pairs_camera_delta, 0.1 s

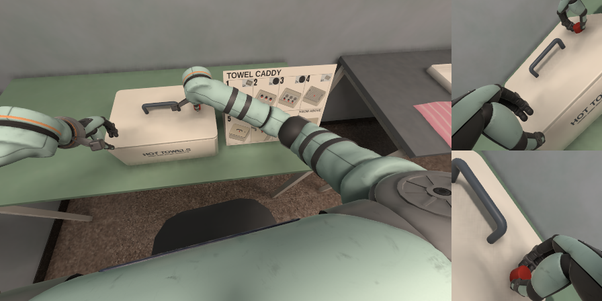R -112 -170 603, 0 42 91, -32 -86 40, 17, tips 13 24 104, 17 53 105, 4 54 105. L -327 -29 458, -2 47 88, 14 87 -47, 29, tips 13 -19 104, 18 -60 105, 3 -60 105. Base. Camera 1404, 2 -47 -88

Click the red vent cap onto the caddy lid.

R: position x=+0 y=-2 z=-2 rotation rx=+0.1 ry=+0.0 rz=+0.1 grip=-15 thumb thumb_x=+2 thumb_y=+22 thumb_z=-8 index index_x=+0 index_y=-14 index_z=-5 middle middle_x=+0 middle_y=-9 middle_z=-3 | L: position x=+0 y=+0 z=+0 rotation rx=+0.0 ry=-0.1 rz=+0.0 grip=-1 thumb thumb_x=+0 thumb_y=+0 thumb_z=+0 index index_x=+0 index_y=+0 index_z=+0 middle middle_x=+0 middle_y=+0 middle_z=+0 | base forward=+0 left=+0 turn_left=+0.0
